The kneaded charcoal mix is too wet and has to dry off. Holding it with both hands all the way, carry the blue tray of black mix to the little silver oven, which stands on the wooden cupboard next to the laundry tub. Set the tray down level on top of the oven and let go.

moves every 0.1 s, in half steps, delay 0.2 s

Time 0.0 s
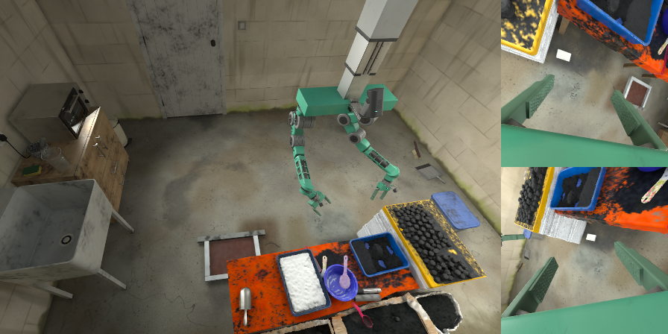C552 R652866442568570479437541434104e600803547 L769887478480589459409468476104e717800565

hold
B500504500
B500513501
B500527502
B500540503
B500552504
B500559505
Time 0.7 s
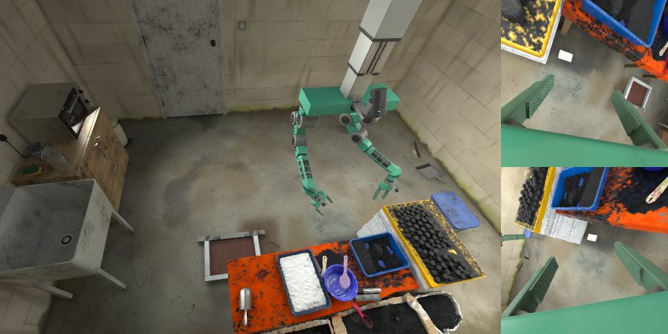C552 R661866443568570480438541434104e610803549 L778887480480589458409468475104e726800567

B501564505
B501565505
B501563504
B501558504
B501549504
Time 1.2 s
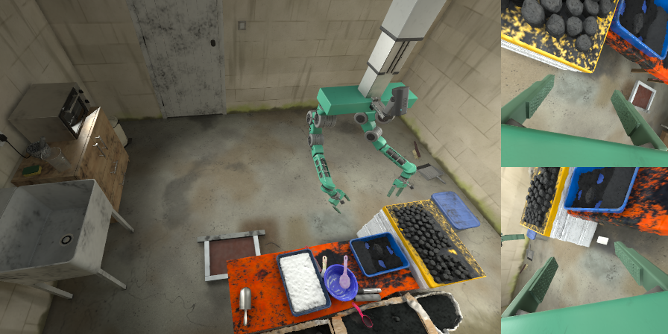C552 R696866449568570481439541432104e642803553 L813887487481589458409468474104e758800574

B501539503
B501526502
B500512501
hold
hold
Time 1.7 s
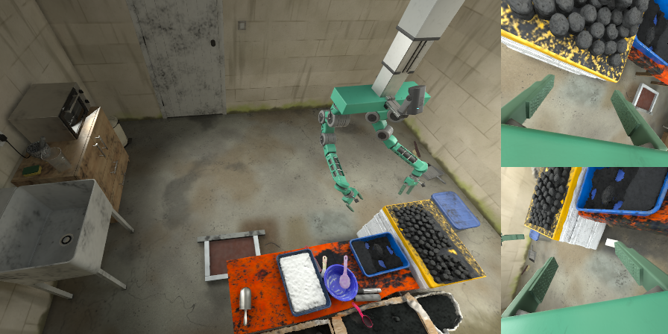C552 R715866452569570482439541432104e660803556 L832887492481589458409468473104e776800577

hold
hold
hold
hold
hold
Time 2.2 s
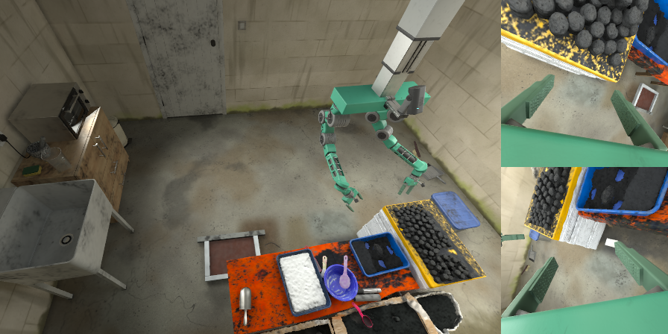C552 R714866452569570482439541432104e659803556 L830887492481589458409468473104e775800577

hold
R501496493486488504460e500498500 L498494490496516491460e497514504
R499494485472476511460 L493488481492536482460
R499490474457462516460 L487482468488556470460
R501486469446452521500 L486474460485568463500
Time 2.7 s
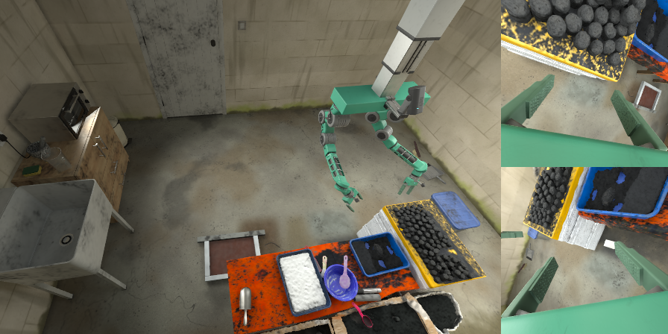C552 R714866450567571480446529421103e659803555 L829886489482589458404475489104e775802578

R501484464437444525460 L483472455481580456500
R499482461432440530460 L482470451482588451460
R499484461431436532460 L483470449483592449460
R498482459432434534460 L483468449483592450460
R498480459433434536500 L483466449483592450460
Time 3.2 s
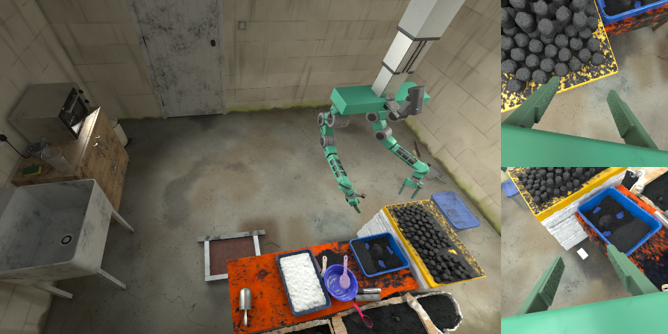C552 R714862441562574472493470405063e660806552 L825879477486589456420517558072e775804577

R499482461434434538500 L481468449484592448500
R501482460435434539500 L481470449486592447500
R501482460435432541500 L483468449486592447500
R500480458438432542500 L483468449487592449500
R498482459439432544500 L483468449488592446500
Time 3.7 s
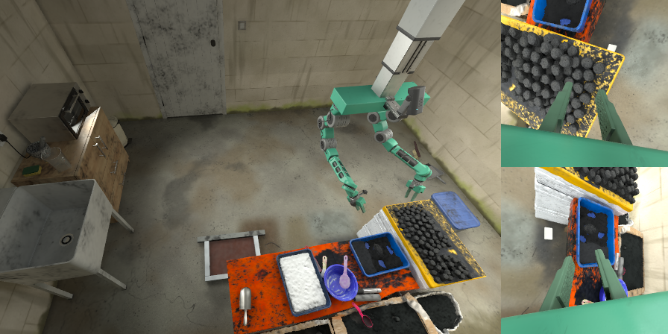C552 R714857431555575464556435449036e661810547 L821871465491588454499546589036e777806574

R497482460440432546500 L481470449490592445500
R497480461442434547500 L481468449491592447500
R499480461445434548500 L483468449491592447500
R501482460446432550500 L483468449492592446500
R498480459447432551500 L483470449493590443500
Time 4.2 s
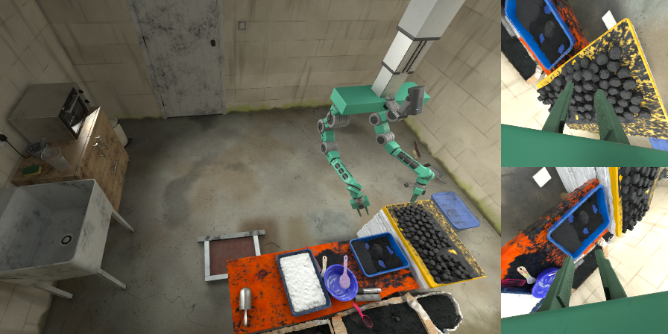C552 R714852421548576456588458524036e662812541 L816863452494588452580533550036e779808568

R499480461448432553500 L481468449493590443500
R499480461448432555500 L481468449494590445500
R499482461451432556500 L483468449496590444500
R499482461455434559500 L483468449498590444500
R498480459456432561500 L481468449497592442500
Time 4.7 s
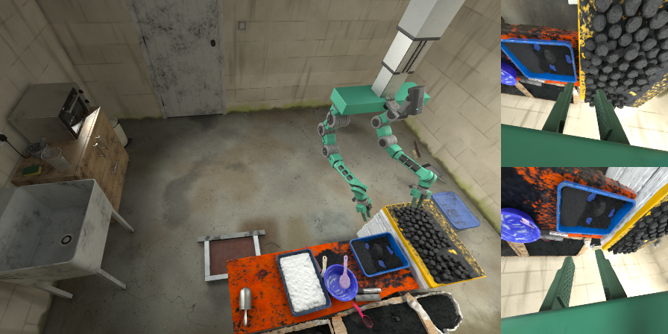C552 R713848412541576449566513574036e664813534 L812856440499587451598492483036e781809560

R499480461457432560500 L482468451498590444500
R497480461458432562500 L481468449500590443500
R497482461459434563500 L483468449501588442500
R499480461460434565500 L483470449501590442500
R499480461463434566500 L483468449501590442500
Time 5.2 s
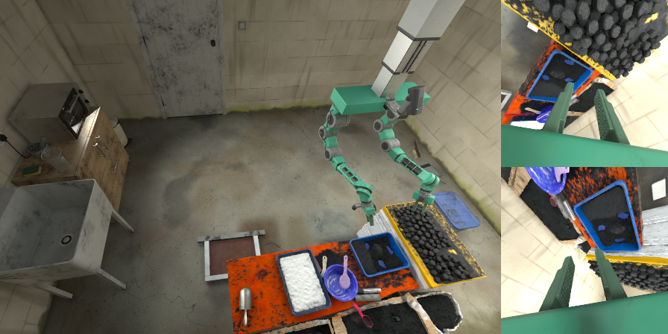C552 R713843400531575442488564576036e667813527 L807847426503586450534452419036e782808550

R499480461465434567500 L482468451503588441500
R499480461468434568500 L481468449503588441500
R499480461469434570500 L481468449505588440500
R497480461471436569500 L483468449505588440500
R497480461471436571500 L482468451506586442500
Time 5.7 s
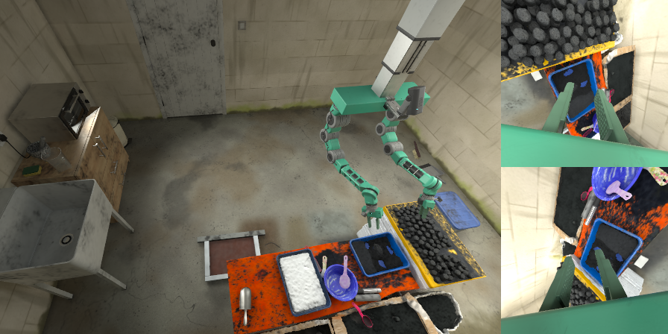C552 R713838390523573436419551529036e670811520 L802839413508585448445460426036e782805538

R496482464476442566500 L483472455508580446500
R499482470481450558500 L486474460507570453500
R501488478485462544500 L490480469505554463500
R499492485489472534500 L492486479502538472500
R498498492493484519500 L495494489502522486500
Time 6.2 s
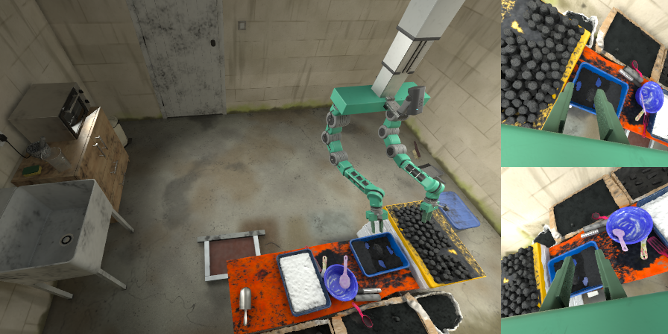C552 R712834383516571431402506483036e673809514 L798832403511584447404496473036e781800529

L498498496502508495500
R500500500500500500500
hold
hold
R500502500 L500502500
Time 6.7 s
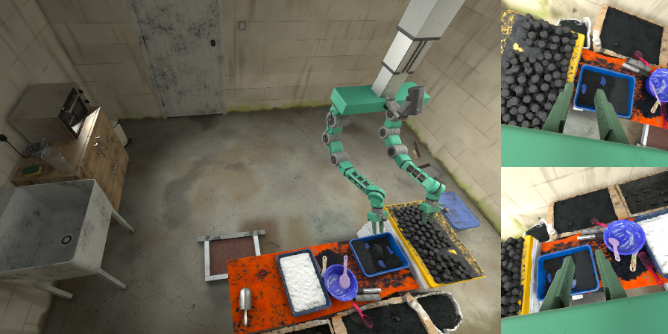C552 R712833382515571431402500479036e673808513 L798832402512584447402500479036e781799527

R500508500e500498500 L500508500e500516500
R500516500 L500516500e500526500
R500526500e501538497 L498526501e500532500
R500536500e500534496 L500534500e500536500
R500544500e502550499 L500544500e500544500
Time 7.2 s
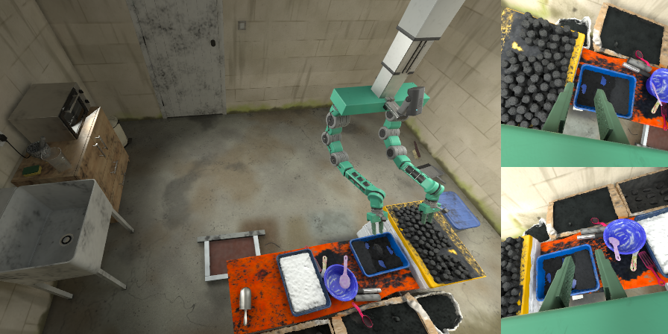C552 R712836382515571431402500479036e673811513 L798835402512584447402500479036e781803527

R500548500e500552500 L500548500e501546502
R500560500e500560500 L500560500e499552503
R500554500e500552500 L500556500e501550502
R500552500e500550500 L500552500e501550502
R500548500e500550500 L500548500e501550502
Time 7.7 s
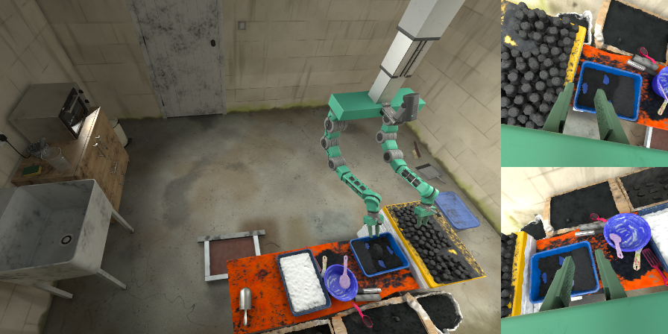C552 R712851382515571431402500479036e673824513 L798849402511584447402500479036e781815528

R500550500e500548500 L500550500e500550500
R500548500e500548500 L500550500e500548500
R500548500e500546500 L500546500e500546500
R500544500e500546500 L500542500e500546500
R500546500e500546500 L500546500e500546500
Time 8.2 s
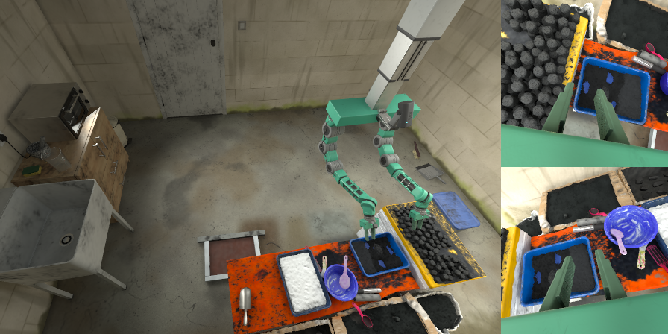C552 R712862382515571431402500479036e673836513 L798860402512584447402500479036e781827528

R500544500e500546500 L500544500e500546500
R500546500e500546500 L500546500e500546500
R500542500e500546500 L500542500e500544500
R500546500e500546500 L500546500e500546500
R500546500e500546500 L500546500e500546500
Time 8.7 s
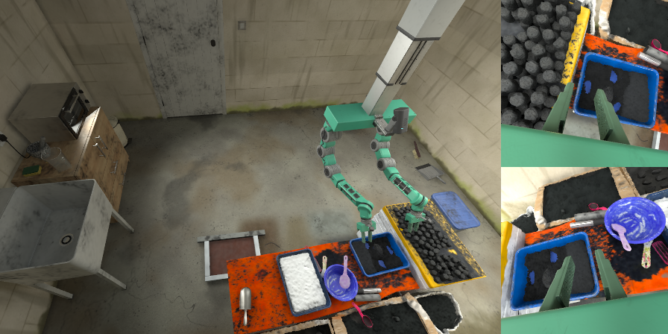C552 R712873382515571431402500479036e673848513 L798872402512584447402500479036e781839528

R500548500e500546500 L500548500e500546500
R500546500e500546500 L500544500e500546500
R500544500e500546500 L500544500e500546500
R500544500e500546500 L500544500e500546500
R500546500e500546500 L500548500e500546500
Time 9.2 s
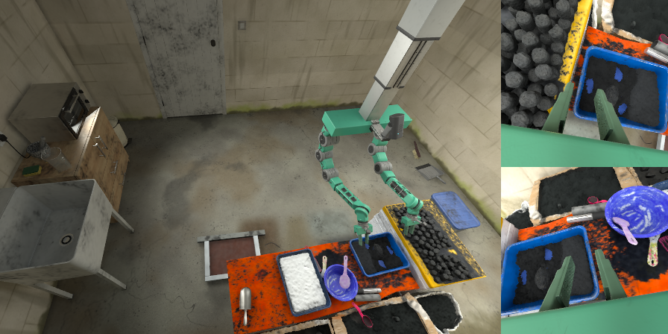C552 R712885382515571431402500479036e673859513 L798883402512584447402500479036e781851528

R500546500e500544500 L500546500e500546500
R500546500e500544500 L500546500e500546500
R500544500e500544500 L500542500e500544500
R500542500e500544500 L500542500e500542500
R500538500e500544500 L500540500e500542500
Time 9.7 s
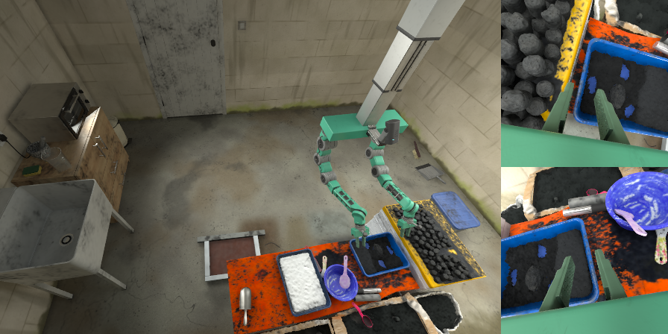C552 R712897382515571431402500479036e673871513 L798896402512584447402500479036e781862528

R500532500e501540497 L500532500e499540498
R500522500e501530497 L500522500e499530498
R500512500e502516499 L499510498e500516500
hold
hold
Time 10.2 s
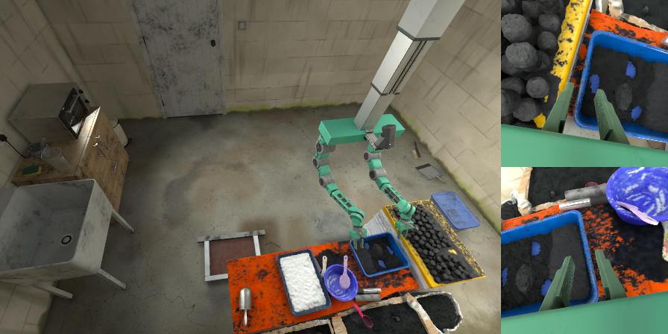C552 R712903382515571431402500479036e673879513 L798902402512584447402500479036e781870527

hold
hold
R502514490 L503516492500500500494
R505530478 L504530480503500501500
R507544468 L508546470504500500500
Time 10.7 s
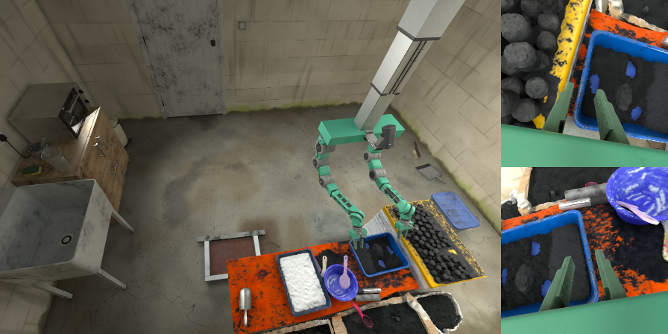C552 R712905381515571431402500479036e673879513 L798904401511584447402500479036e781870527

R508548461 L509550463504500500500
R507556459 L509558463505500502500
R506558462 L507558463
R507552468 L507554468503498501500
R507544472 L505546473
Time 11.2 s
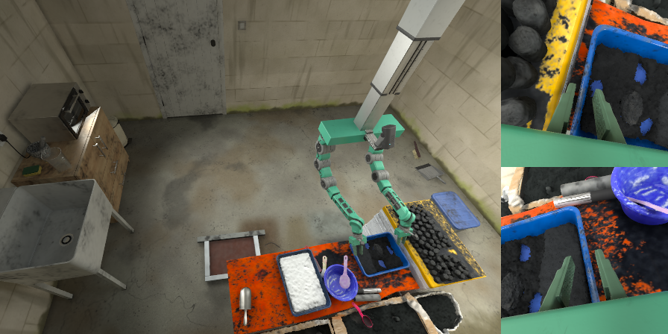C552 R714918371515571431402500479036e675877506 L800917392511586451402500479030e782866518

R504536480 L504534480500500500500
R502524486 L503524488
R501514493 L502514495
hold
hold
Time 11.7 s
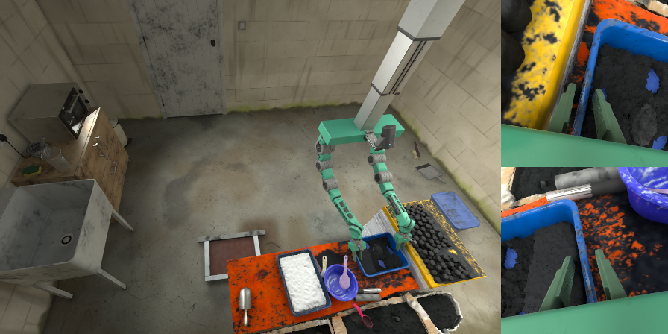C552 R715925367515571431402500479036e677874501 L801924388511587451402500478030e783862513

R500498500500498500464 L500502500500500500470
L500500500
hold
hold
hold
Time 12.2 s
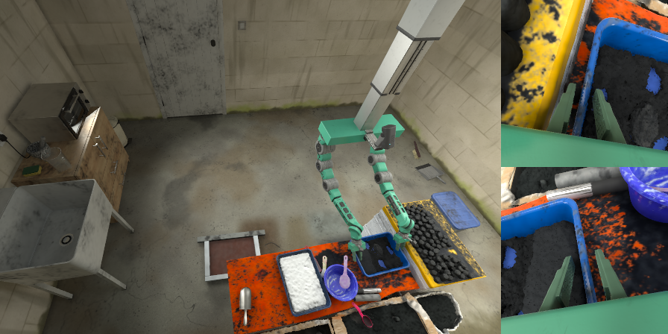C552 R715925367516571431402500478036e676874501 L801924388511587451402500478030e783862513

hold
hold
hold
hold
hold
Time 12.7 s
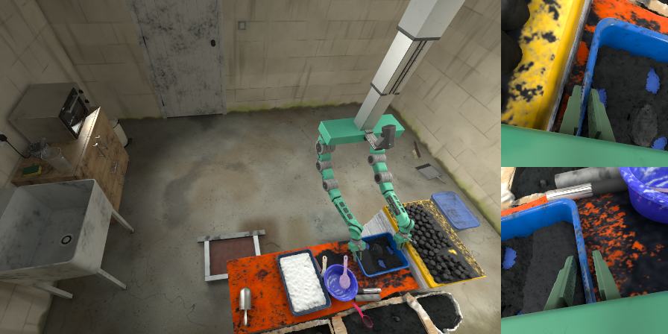C552 R715925367516571431402500478020e676874501 L801924388510587451402499478013e783862513

hold
hold
hold
hold
R498488501 L503490501
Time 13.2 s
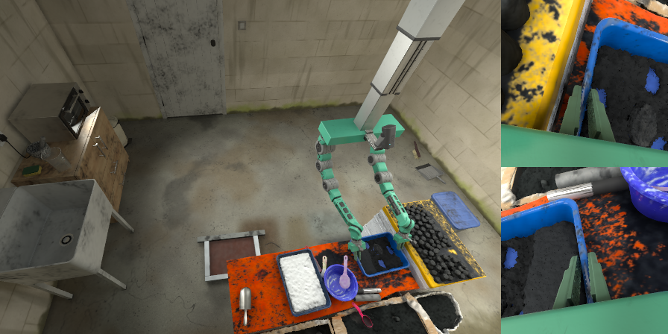C552 R716925367517571431402502478014e676874501 L801924388510587451402499478013e783862513

R496474502 L501476502
R498450501 L502452499
R498430496497502504500 L502428495
R499408494 L504404494
R498392496 L503388496
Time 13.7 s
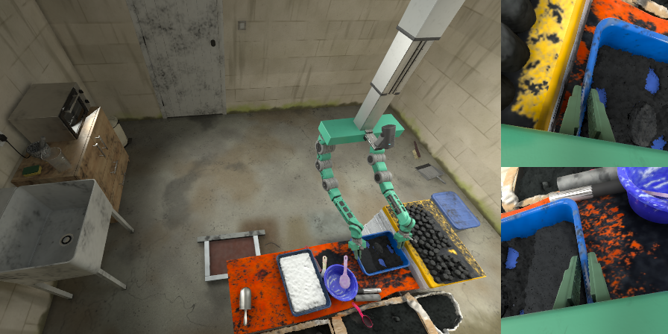C552 R715918369516571432402502478014e676874501 L800918390509587451402498479013e783861514

R496378502 L501376502
R495378509 L501374506
R493378514 L499374512
R493378519 L497374517
R490378525 L494376525
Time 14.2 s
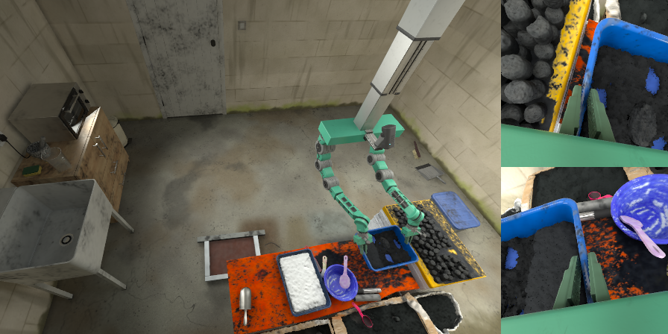C552 R714889371516571432402502479014e676869501 L800888392509587451402499479013e783855514

R488380530 L492378530498502496500
R487382537 L490380536
R486384540 L491380537
R486384542 L490382540
R486384542 L490380540
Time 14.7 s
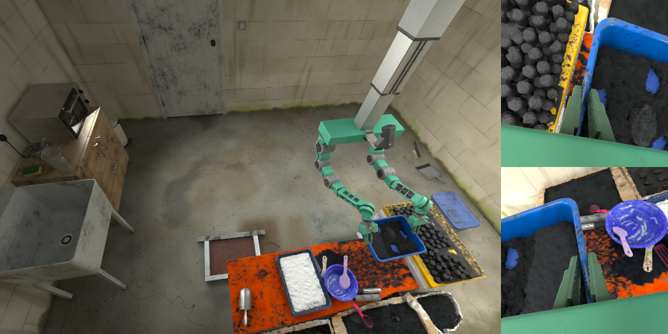C552 R712864380516571431402502479014e676864502 L797863400509587451402499479013e782848515

R486384542498502505500 L490382540
R486386542 L490382540
R487394537 L491392537
R488408532 L492404535
R490426527 L493424528
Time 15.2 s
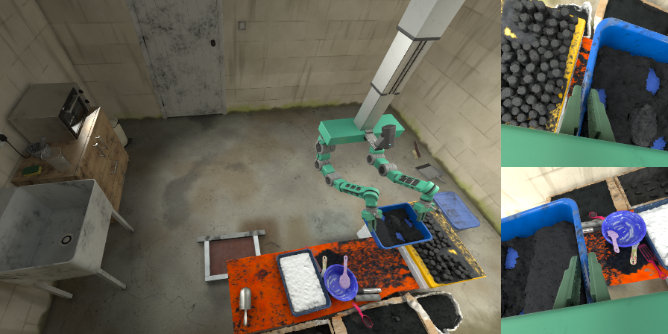C552 R709837390515571431402502480014e677855501 L795836410509587451402499480013e781838516

R492442521 L497438521
R494464511 L499462512
hold
hold
L502492499
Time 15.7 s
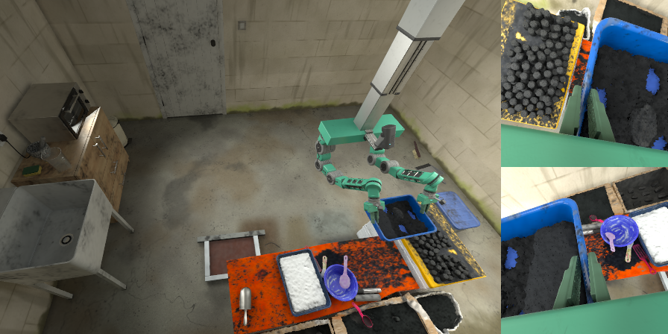C552 R708826395515571431402501480014e677850500 L793825414509587451402499480013e781832517

hold
R497494499 L502492499
R497488499e504492498 L502486499e499488498
R497480499e504482498 L502478499e499480498
R499470498e502472499 L502468499e500470500
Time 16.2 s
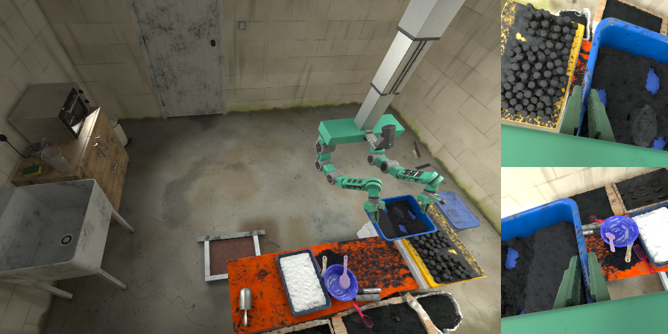C552 R708825395515571431402502480014e677849500 L793824414509587451402499480013e781831517

R499462498e503464501 L502460499e500462500
R499454498e504456498 L502452499e499454498
R497446499e503450496 L502444499e498448496
R497442499e503446496 L502440499e498444496
R499444498e504448498 L502442499e499446498
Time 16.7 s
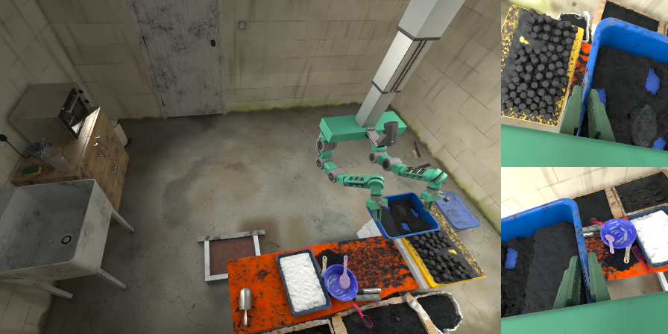C552 R708816395515571431402501480014e677840500 L793815414509587451402499480013e781822517

R499446498e504450498 L503444501501500497500e499448498
R499452498e502452499 L503450501e499452498
R497450499e503452501 L502448499e497452499
R497452499e503454501 L502450499e498452501
R497450499e502454499 L502450499e498452501
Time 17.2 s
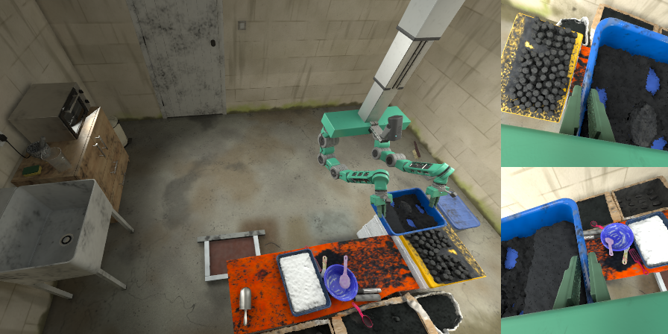C552 R708803395515571431402502480014e678827500 L793802414509587451402499480013e781809516

R499452498e503454501 L503452501e498454501
R499452498e503454501 L502450499e498454501
R497450499e502452499 L502448499e497452499
R497450499e502454499 L500448500e497452499
R497454499e502456499 L500454500e498456501
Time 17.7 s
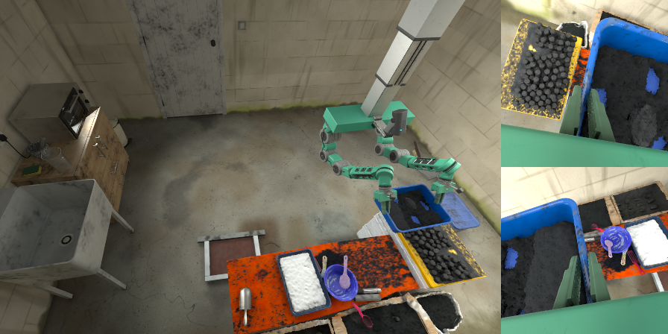C552 R708791395515571431402502480014e678815500 L793790414509587451402499480013e781797516

R499456498e503458501 L503456501e498458501
R499454498e502456499 L502454499e500456500
R499454498e502456499 L502454499e498456501
R497452499e502456499 L502450499e498454501
R497456499e503458501 L500454500e498456501
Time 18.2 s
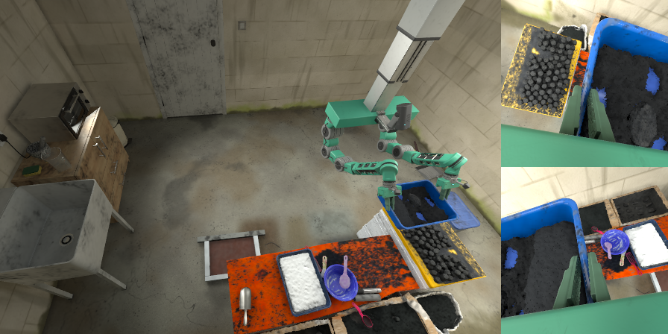C552 R708781395515571431402501480014e678805500 L793779414509587451402499480013e781786517

R497456499e502458499 L502454499e497458499
R499458498e503460501 L502458499e498460501
R499458498e503460501 L503456501e498460501
R499456498e502458499 L503454501e498458501
R497458499e502460499 L500456500e497460499
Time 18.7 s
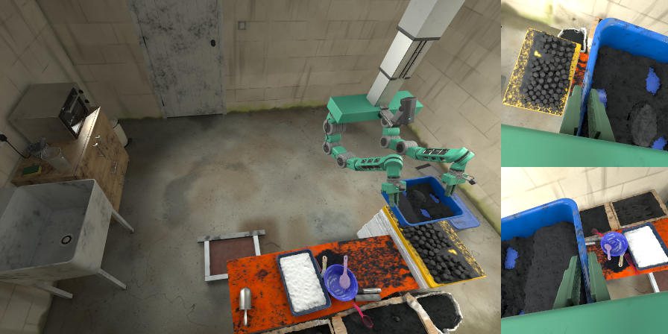C552 R708769395515571431402502480014e678794500 L793768414509587451402499480013e781776517

R497458499e502462499 L500458500e497460499
R497462499e503464501 L500462500e498462501
R497460499e503462501 L502460499e498462501
R499460498e503462501 L502460499e500462500
R499464498e503466501 L502464499e498464501
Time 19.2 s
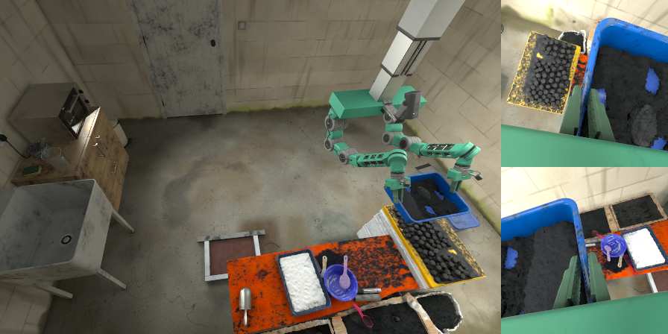C552 R708760395515571431402501480014e677785500 L793759414509587451402499480013e781766517

R499474498e502472504 L503472501e497472504
R497486499e502484504 L501484502e499484503
Re503496501
R497496499e502500499 L502494499e497498499
Re503498501 Le499496498
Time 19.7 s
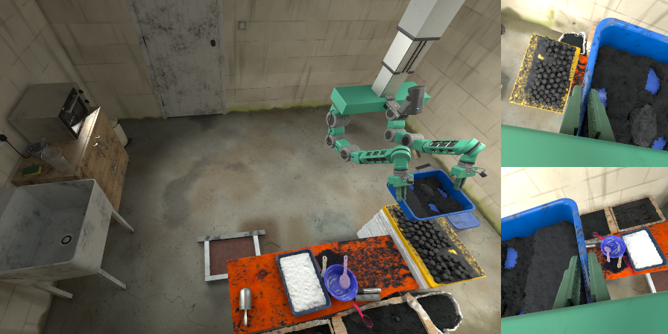C552 R708756395515571431402501480014e677779500 L793755414509587451402499480013e781761517

hold
hold
hold
B500498498
B500494495
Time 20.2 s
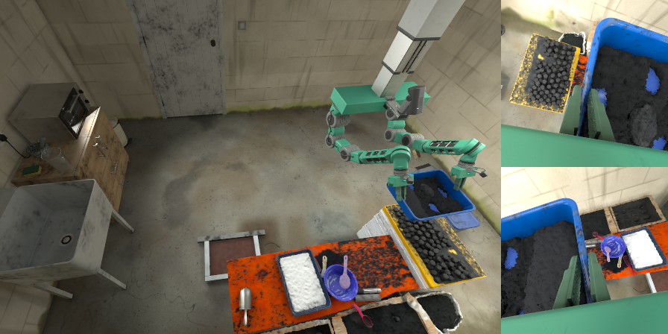C552 R708756395515571431402501480014e677779500 L793755414509587451402499480013e781761517

B499488490
B499483485
B499478481
B499474477
B498469473
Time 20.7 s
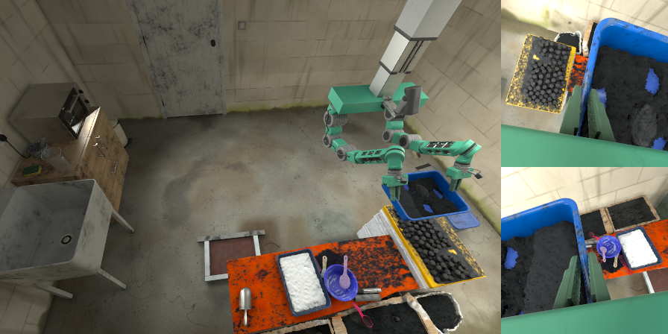C552 R692756394512571430401502485014e668779501 L778754410507587450401499485013e772761513

B497465469
B497461465
B497457461
L500496500 B496452457
B496448454
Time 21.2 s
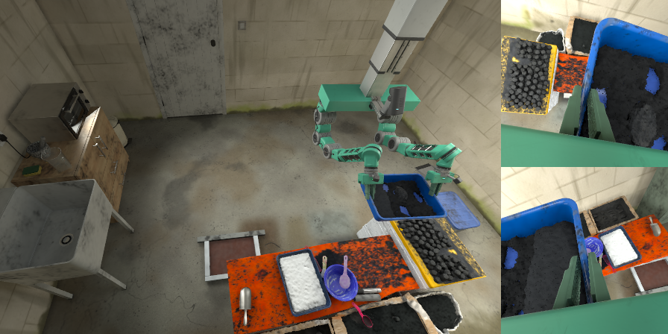C552 R651756397503571430400502497014e642779505 L739754401501587450400499497013e747761505

B495444450
B495442448
B494439445
B494435442
B493432439
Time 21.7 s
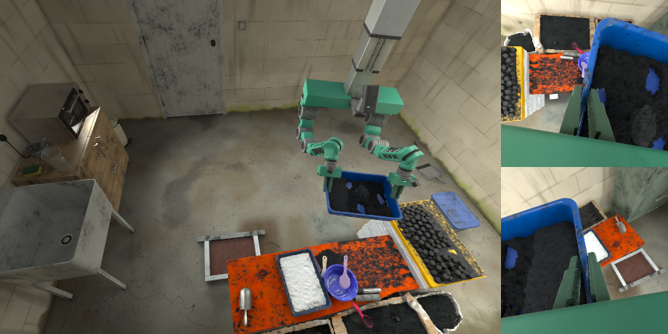C552 R591756410490571430401502516014e603779517 L678754398491587451401499516013e706761499

B493430438
B493428435
B493425433
B492424432
B492423432
